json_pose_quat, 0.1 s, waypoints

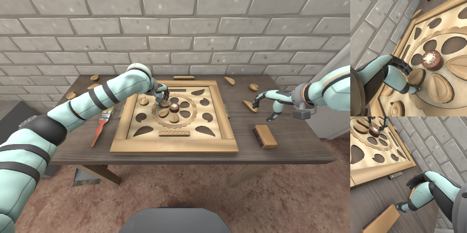R 469 -308 111, 0 0 -100, 94 33 0, 52, tips 12 7 105, 17 71 105, 3 72 105. L 594 56 39, 0 0 -100, -87 49 0, 40, tips 14 -10 105, 18 -64 105, 3 -61 105. Base. Head 0 40. Camera 183 -1 452, 62 0 -79, 0 -100 0
{"right": {"position": [0.469, -0.308, 0.111], "rotation": [0.000, 0.580, 0.815, -0.002], "gripper": 0.052, "thumb": [0.012, 0.007, 0.105], "index": [0.017, 0.071, 0.105], "middle": [0.003, 0.072, 0.105]}, "left": {"position": [0.594, 0.056, 0.039], "rotation": [0.002, -0.503, 0.864, 0.002], "gripper": 0.040, "thumb": [0.014, -0.010, 0.105], "index": [0.018, -0.064, 0.105], "middle": [0.003, -0.061, 0.105]}, "base": [0.000, 0.000, 0.000], "head": [-0.001, 0.701]}

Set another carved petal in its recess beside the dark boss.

{"right": {"index": [0.018, 0.071, 0.105], "middle": [0.003, 0.071, 0.105]}, "left": {"position": [0.594, 0.061, 0.049], "rotation": [0.002, -0.501, 0.865, 0.000], "gripper": 0.057, "thumb": [0.013, 0.000, 0.105], "index": [0.018, -0.075, 0.105], "middle": [0.003, -0.074, 0.106]}, "base": [0.001, 0.000, 0.000], "head": [0.003, 0.700]}
